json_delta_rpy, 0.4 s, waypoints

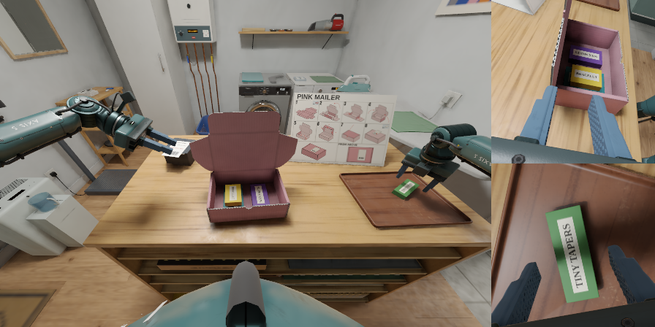R 524 -601 57, 13 -23 -97, -85 -52 1, 70. L 524 227 209, 4 -85 -52, -100 -5 0, 34. Base. Head 0 40. Camera 114 0 484, 77 0 -64, 0 -100 0

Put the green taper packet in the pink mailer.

{"right": {"position": {"x": -1.3, "y": 2.8, "z": -16.1}, "rotation": {"roll": 0.0, "pitch": 0.0, "yaw": -0.5}, "grip": 0.58}, "left": {"position": {"x": 0.3, "y": 0.1, "z": -0.3}}, "base": {"forward": 0.2, "left": 0.0, "turn_left": 0.0}}
